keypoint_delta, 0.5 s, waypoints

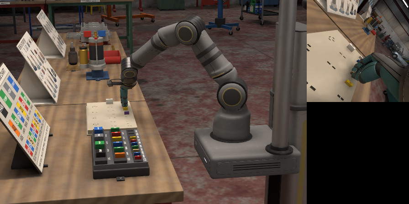R -126 611 2019, -1 100 5, -14 -5 99, 0, tips 13 33 103, 20 46 105, 5 46 105. Base. Camera 628, 0 29 96, 100 1 0

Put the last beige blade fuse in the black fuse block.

R501484498499501504500501495t502515493i498492497m499492496 B500500500
